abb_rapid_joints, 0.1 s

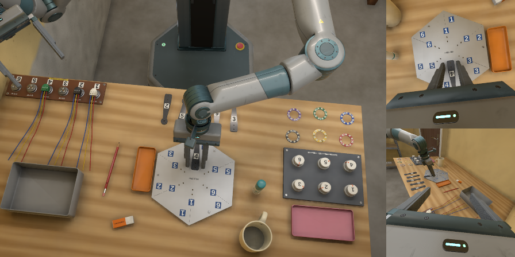R joints 13 43 39 117 95 -94 152, 521 -446 234, 66 63 -41, 71 -71 5, 128. L joints 81 13 -89 86 -118 81 70, 715 -12 24, 35 -2 -94, -7 -100 0, 36. Torso joints 632. Camera 1017 -7 1108, -36 -1 -93, -3 100 0
T_ROB_R: MoveAbsJ [13.4,43.4,39.3,117.3,94.7,-94.4,152.3], vmax, fine, tool0;
T_ROB_R: g_MoveTo 128.0;
T_ROB_L: MoveAbsJ [81.5,13.3,-89.4,85.9,-117.7,80.8,70.3], vmax, fine, tool0;
T_ROB_L: g_MoveTo 36.3;
Set_torso [631.7];

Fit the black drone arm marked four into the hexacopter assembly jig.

T_ROB_R: MoveAbsJ [13.4,43.4,39.3,117.2,94.6,-94.4,152.3], vmax, fine, tool0;
T_ROB_L: MoveAbsJ [81.4,13.2,-89.5,85.7,-117.7,80.7,70.3], vmax, fine, tool0;
T_ROB_L: g_MoveTo 40.4;
